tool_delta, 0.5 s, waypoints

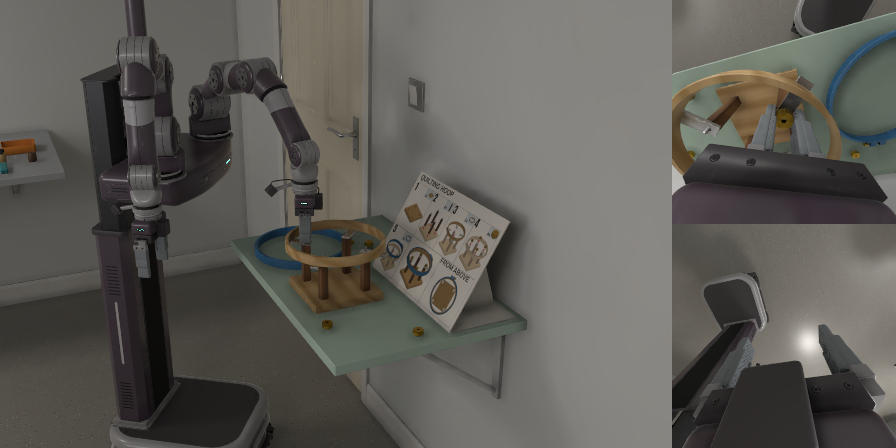R -450 821 1811, 1 100 0, -21 0 -98, 94. L -86 822 1982, -1 100 0, 0 0 100, 25. Base. Camera 972, 0 37 93, 100 1 0

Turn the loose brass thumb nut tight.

R500500500 L500500500500500630475 B500500500
